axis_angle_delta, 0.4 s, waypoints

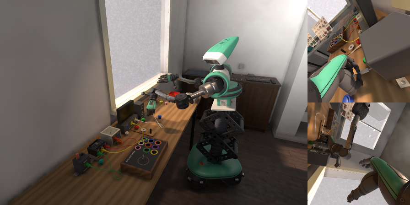R 569 127 277, 80 59 -14, -52 78 35, 96, tips 15 -12 123, 21 106 124, 4 106 125, -13 107 122, -28 104 102. L 549 372 40, 2 1 -100, 18 -98 -1, 0, tips 17 -38 106, 19 -53 108, 7 -45 65, -10 -42 58, -22 -41 52. Base. Camera -35 1515 746, 39 -82 -41, -90 -43 0

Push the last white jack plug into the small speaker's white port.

right position: -0.1 0.0 0.0; rotation: 0.18 -0.66 0.73 0.1; thumb: 0.0 0.0 0.0; index: 0.0 0.0 0.0; middle: 0.0 0.0 0.0; ring: 0.0 0.0 0.0; little: 0.0 0.0 0.0
left position: 1.6 0.2 0.0; rotation: 0.55 0.74 0.39 0.8; gripper: 0.0; thumb: 0.1 -0.5 -0.2; index: 0.1 0.5 -0.3; middle: 0.0 0.1 0.2; ring: 0.0 0.0 0.2; little: 0.1 0.0 0.2
base: 0.0 0.0 0.0
